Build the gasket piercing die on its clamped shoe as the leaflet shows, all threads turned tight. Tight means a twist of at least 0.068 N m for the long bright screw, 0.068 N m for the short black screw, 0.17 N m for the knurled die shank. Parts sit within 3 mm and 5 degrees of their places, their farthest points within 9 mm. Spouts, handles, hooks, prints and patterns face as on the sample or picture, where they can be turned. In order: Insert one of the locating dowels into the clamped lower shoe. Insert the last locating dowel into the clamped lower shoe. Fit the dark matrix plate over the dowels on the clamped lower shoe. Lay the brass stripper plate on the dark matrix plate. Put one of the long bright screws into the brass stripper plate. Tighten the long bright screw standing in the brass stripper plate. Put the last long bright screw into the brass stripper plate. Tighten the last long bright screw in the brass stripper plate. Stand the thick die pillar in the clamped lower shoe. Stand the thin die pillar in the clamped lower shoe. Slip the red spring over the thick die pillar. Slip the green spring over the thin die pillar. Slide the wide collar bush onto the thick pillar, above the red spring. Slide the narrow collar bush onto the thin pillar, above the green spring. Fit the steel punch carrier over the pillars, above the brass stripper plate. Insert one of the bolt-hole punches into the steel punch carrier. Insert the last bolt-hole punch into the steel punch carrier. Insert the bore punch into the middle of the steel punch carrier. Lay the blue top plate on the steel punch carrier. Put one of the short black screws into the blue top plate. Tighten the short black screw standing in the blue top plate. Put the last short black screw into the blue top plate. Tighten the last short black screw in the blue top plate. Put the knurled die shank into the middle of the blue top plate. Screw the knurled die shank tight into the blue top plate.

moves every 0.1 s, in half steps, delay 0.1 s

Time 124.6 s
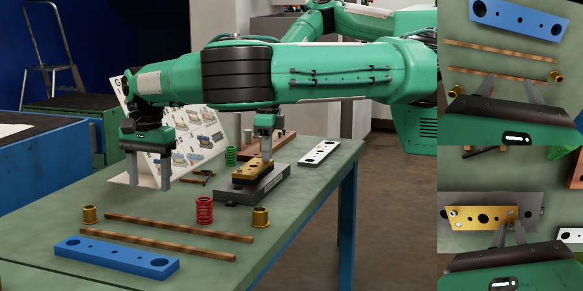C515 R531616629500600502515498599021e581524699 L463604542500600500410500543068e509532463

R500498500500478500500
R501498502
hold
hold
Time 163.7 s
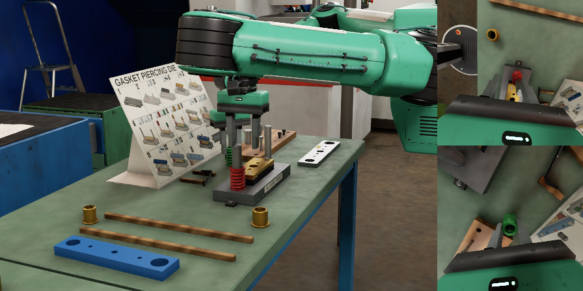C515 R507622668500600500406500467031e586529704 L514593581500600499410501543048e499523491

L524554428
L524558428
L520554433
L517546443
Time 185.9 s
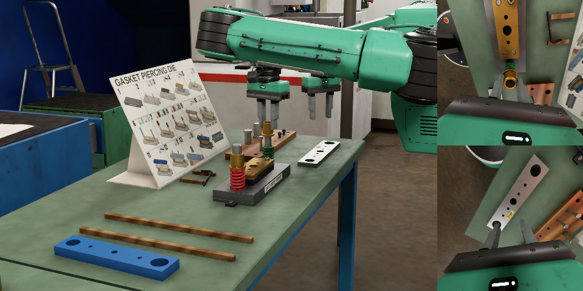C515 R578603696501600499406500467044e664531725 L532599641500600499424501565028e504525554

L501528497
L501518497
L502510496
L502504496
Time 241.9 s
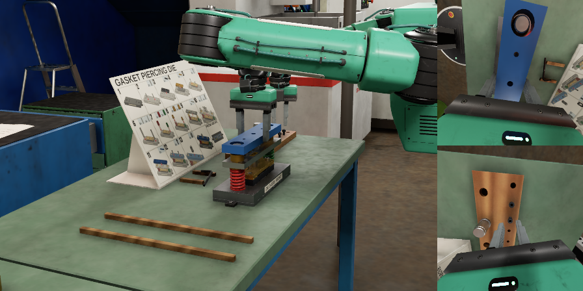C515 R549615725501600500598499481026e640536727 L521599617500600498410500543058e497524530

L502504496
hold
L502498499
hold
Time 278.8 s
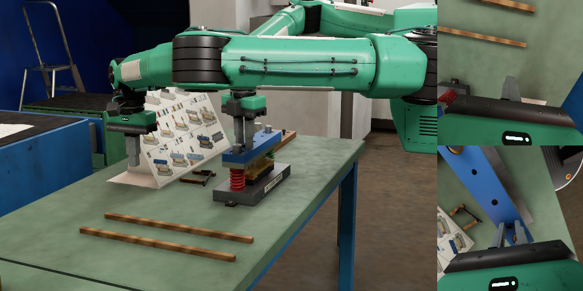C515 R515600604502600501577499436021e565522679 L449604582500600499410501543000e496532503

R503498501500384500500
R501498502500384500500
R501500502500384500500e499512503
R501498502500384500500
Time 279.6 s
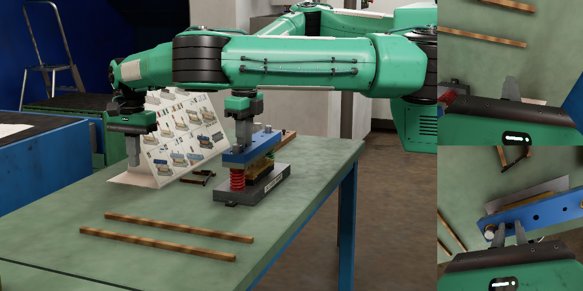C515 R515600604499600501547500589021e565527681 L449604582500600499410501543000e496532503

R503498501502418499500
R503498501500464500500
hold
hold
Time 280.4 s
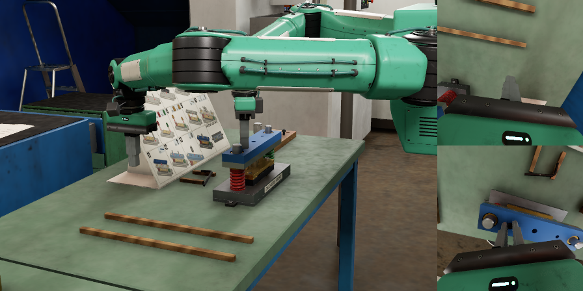C515 R515600604499600500500500600011e565528682 L449604582500600499410501543000e496532503

hold
R503498501500532500500
R503498501500580500500
R503498501500606500500
R504498502500614500500
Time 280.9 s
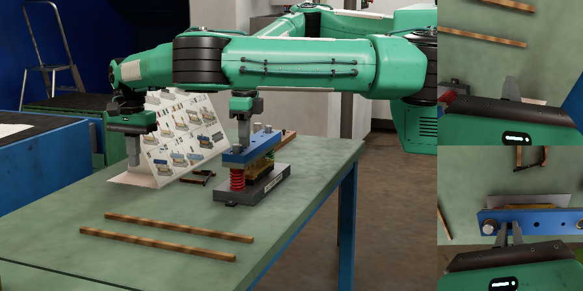C515 R515600604500600501539499592011e565528681 L449604582500600499410501543000e496532503

R504498502500618500500e498492497
R504498502500618500500
R504498502500616500500
R504498502500614500500e501490497
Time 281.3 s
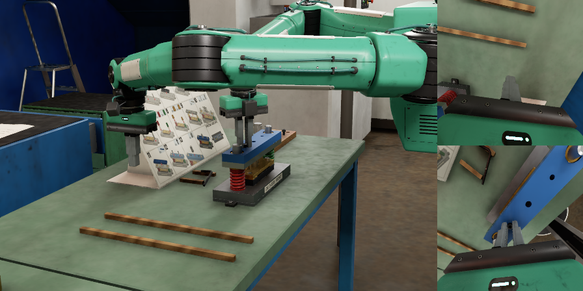C515 R515600604501600501596499527011e565526680 L449604582500600499410501543000e496531503

R506498501500614500500
R506498501500616500500
R506498501500618500500
R506498501499616498500e501488497
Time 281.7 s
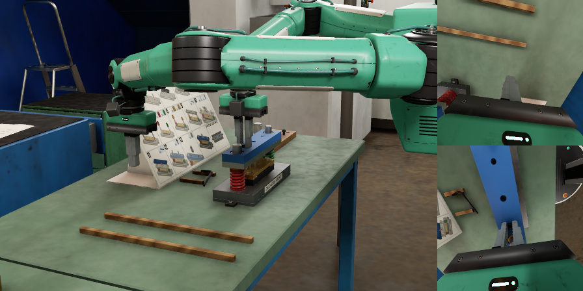C515 R515600604501600500582499443011e565523680 L449604582500600499410501544000e496532503

R506498501499616498500
R506498501499618498500
R506500501499618498500
R504500499499616498500
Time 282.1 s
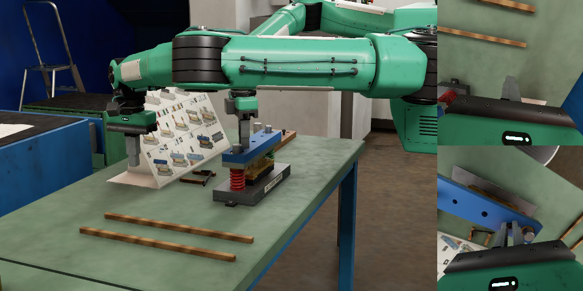C515 R515600604500600499507499400011e565520680 L449604582500600499410501543000e496532503

R504500499497616499500e501484494
R504500499497618499500
R504500499497618499500
R504500499497616499500
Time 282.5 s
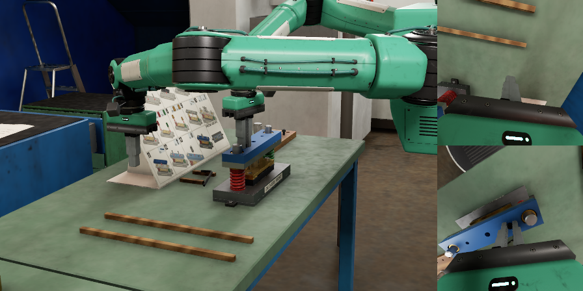C515 R515600604500600499426499433011e566516678 L449604582500600499410501544000e496532503

R504500499497606499500
R504500499497590499500e501484494
R504500499498566501500
R504500499498542501500
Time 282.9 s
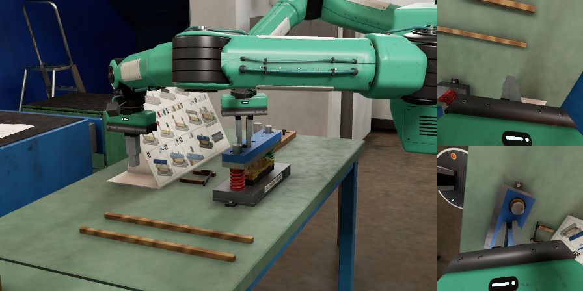C515 R515600604500600499400500494011e566511676 L449604582500600499410501543000e496532503

R504500499498524501500
R504500499498514501500
R504500499498508501500
hold
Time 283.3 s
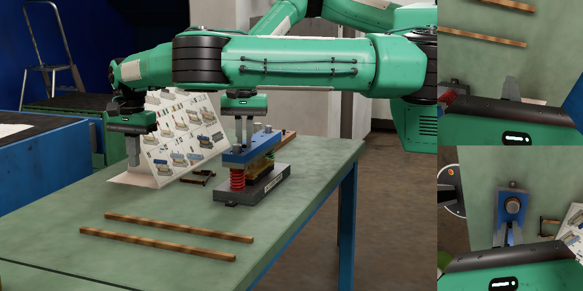C515 R515600604499600499401499517011e566510676 L449604582500600499410501544000e496532503

hold
R503498501500500500500
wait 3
R503498501500500500510
hold
hold
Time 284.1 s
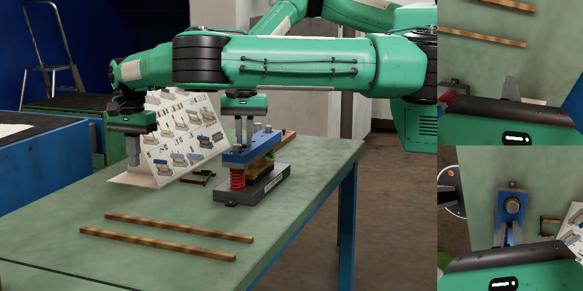C515 R515600604499600499402500518021e566510676 L449604582500600499410501543000e496532503

hold
hold
R503488501
R505476504498498501504
R513462530500478500500
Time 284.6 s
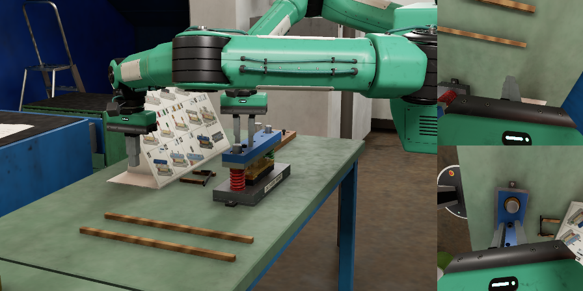C515 R515599604499600499402500518021e566509676 L449604582500600499410501543000e496532503

R521452560501456502500
R529464586501438502500
R534484605502424499500
R534498612502418499500
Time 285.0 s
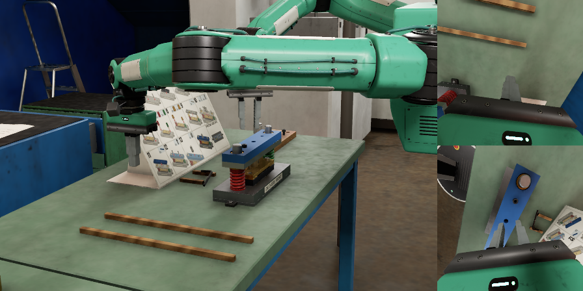C515 R520590619499600499402499480025e575507687 L449604582500600499410501544000e496532503

R534504612503416501500
R535508609503416501500e571526570
R535512609503416501500e573524562
R533516610503416501500e575526558
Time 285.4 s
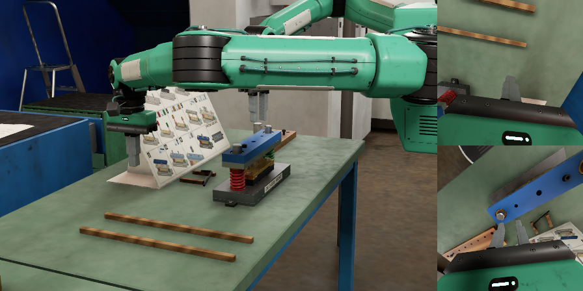C515 R527592644499600499434499425025e591512705 L449604582500600499410501543000e496532503

R533516610503416501500e576530552
R533518610503416501500e573532545
R535522609502416499500e576532541
R532522609502416499500e570528532
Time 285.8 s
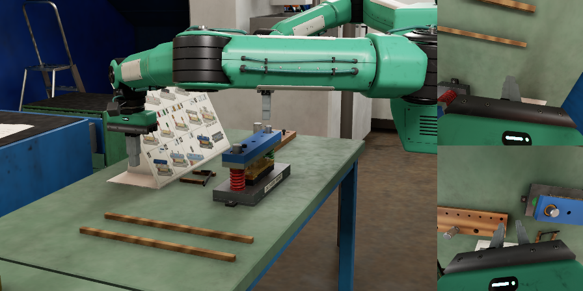C515 R533596666499600500485500401025e610518717 L449604582500600499410501543000e496532503

R532522609503416501500e569528528
R532522609503418501500e566524523
R534524607503416501500
R531526607503416501500
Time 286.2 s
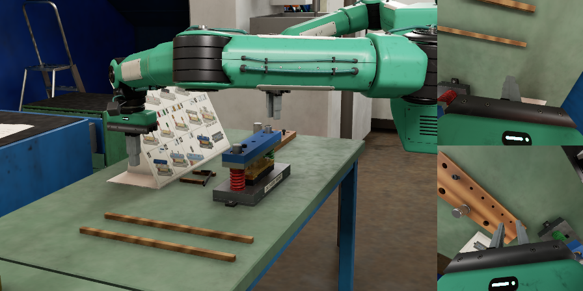C515 R542602694499600500553501415025e627524723 L449603582500600499410501543000e496532503

R532528609502416499500
R532530609502416499500
R531530607503418501500e532516505
R529530594503426501500e521510503
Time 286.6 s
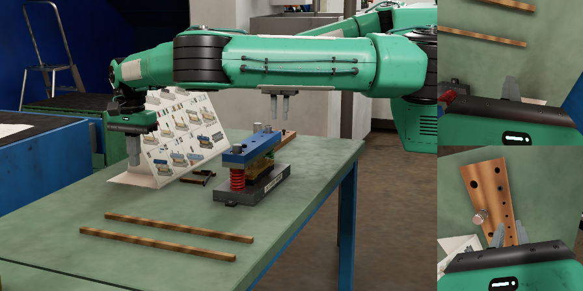C515 R549609718499600500593501464025e639530726 L449604582500600499410501543000e496532503

R524526578503438501500
R517520551502458499500
R510510529502476499500
R503504512502488499500
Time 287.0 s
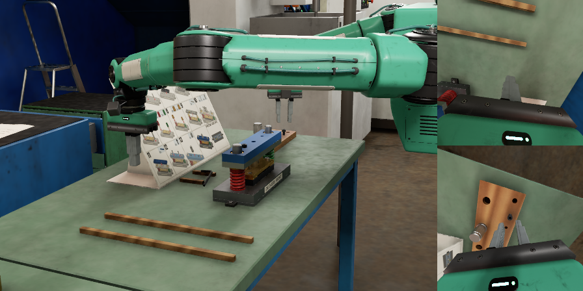C515 R554615734499600500600501504025e644532727 L449604582500600499410501543000e496532503

hold
hold
hold
hold
hold
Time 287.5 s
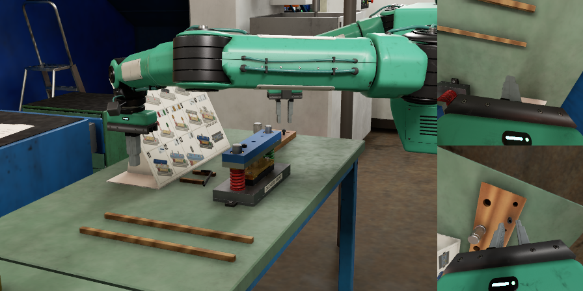C515 R554615735499600500600501507025e644533727 L449604582500600499410501544000e496532503

R501496494
R500496493
hold
hold
R501510497
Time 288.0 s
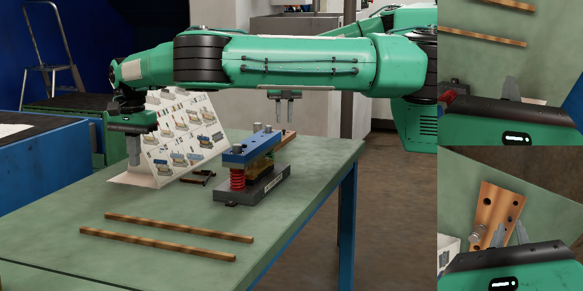C515 R554615734499600500600501507025e644533727 L449604582500600499410501543000e496532503

R501522497
R502526499
R502524499499500498500
R502518499
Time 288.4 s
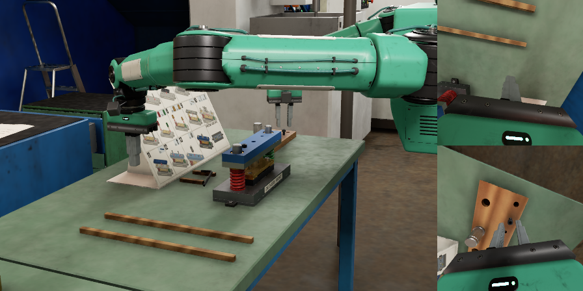C515 R554619734500600500600500507025e643534727 L449604582500600499410501543000e496532503

R501512497
hold
hold
R502496499500500500475
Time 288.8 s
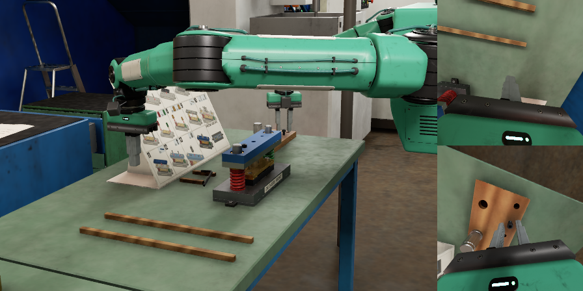C515 R554623734500600500600500507025e642535727 L449604582500600499410501544000e496532503

hold
hold
hold
hold
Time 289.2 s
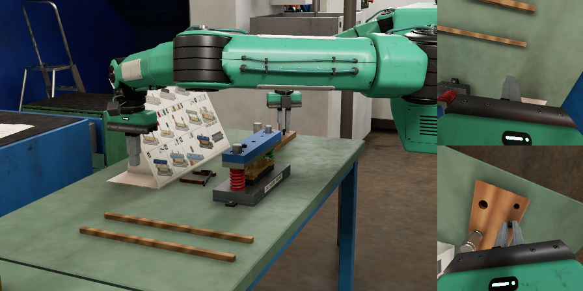C515 R554623735500600500600500507011e642535727 L449604582500600499410501543000e496532503

hold
R501478497
R500456493501498502500
R495434472501486502500
R490420446500472500500e496470498
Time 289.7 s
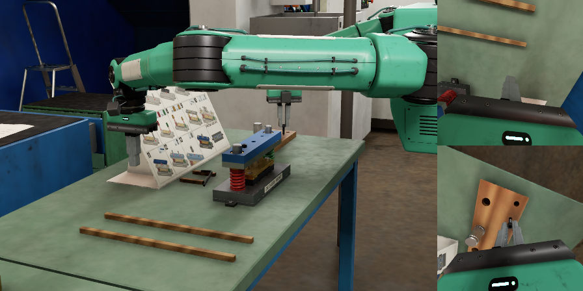C515 R553616733500600500600500509011e643534727 L449604582500600499410501543000e496532503

R484422419501460497500
R477434402501452497500
R475444391500448500500
R477450390500446500500e456474491
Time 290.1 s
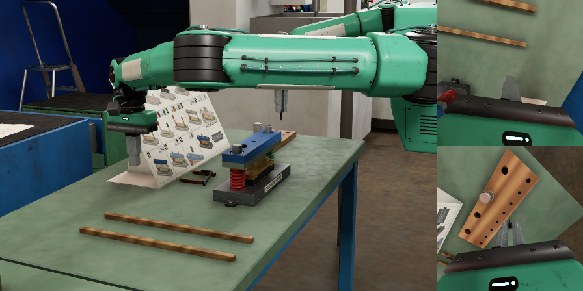C515 R549602718500600500593500536011e641528726 L449604582500600499410501543000e496532503

R476454389499444498500
R473458385499442498500
R473464385500442500500
R475466384498442501500e431476479
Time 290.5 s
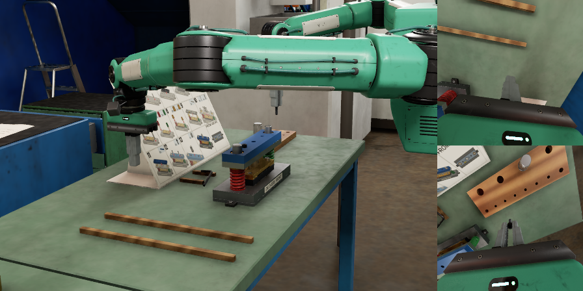C515 R543592693501600500569499572011e630523724 L449604582500600499410501543000e496532503

R475470384497442499500e421474472
R474474383500442500500e414478466
R474480383500442500500e415484463
R474484383500440500500e409488455
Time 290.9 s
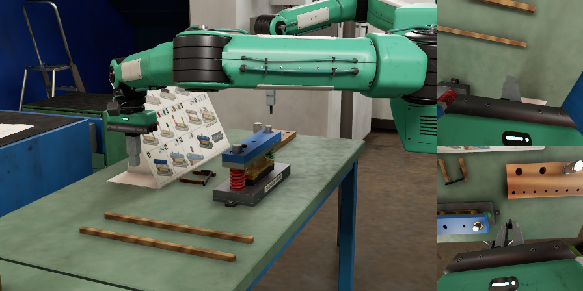C515 R536585664501600500525500597011e614517718 L449604582500600499410501543000e496532503

R474492383499440498500e409494451
R473500385497442499500e411502447
R478514404498452501500e423512450
R485526428498464501500e443516461
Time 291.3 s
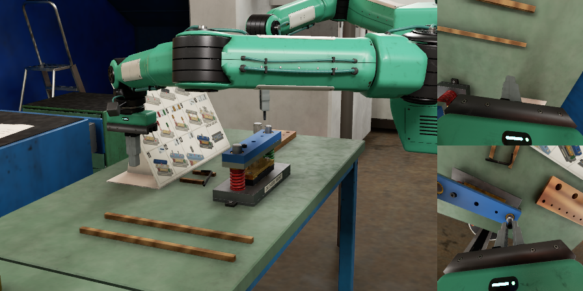C515 R529584639501600500480501598011e594515708 L449604582500600499410501544000e496532503

R492528460498478501500
R500522486
R503512498
hold
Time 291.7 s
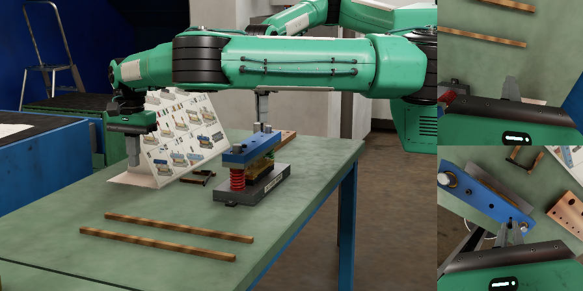C515 R528590631501600499467501594011e586518702 L449604582500600499410501544000e496532503

hold
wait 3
R502500503
hold
hold
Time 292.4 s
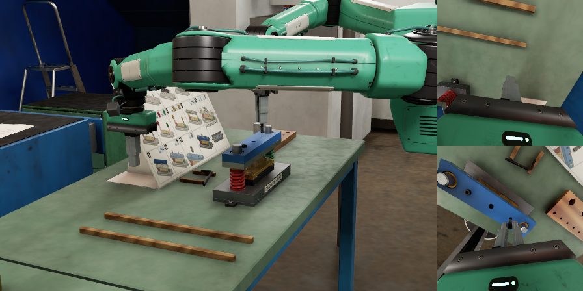C515 R528590631501600499468501595011e586518702 L449604582500600499410501543000e496532503

R503498501
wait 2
R503506501
R503512501501498502500
R504514499
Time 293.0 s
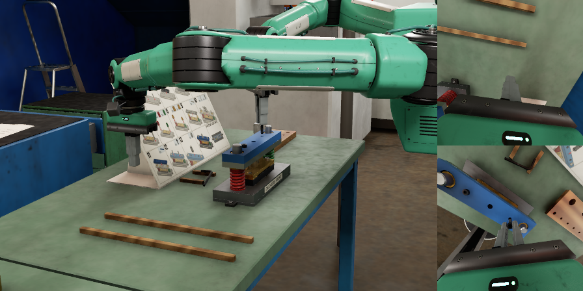C515 R528592631501600499467501595011e586519703 L449604582500600499410501543000e496532503

R503512498500500500500
hold
R503500501
hold
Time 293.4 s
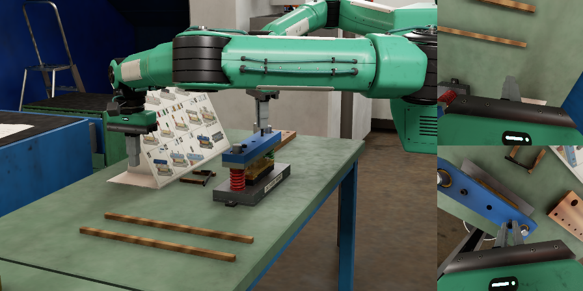C515 R528594631501600500467501594011e586520702 L449604582500600499410501544000e496532503

hold
R502508499
R502518499
R503518501
R503512501
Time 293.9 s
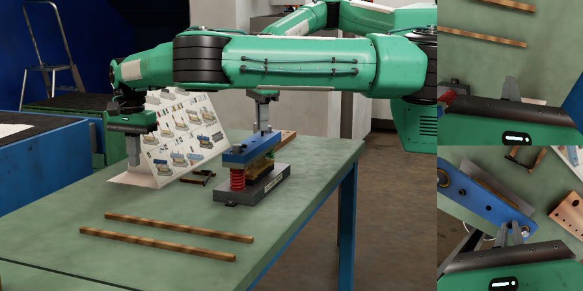C515 R528596631501600500467501594011e585521702 L449604582500600499410501543000e496532503

R503508501
R503506501500508500500
R503504501500550500500
R503504501500594500500e497492495
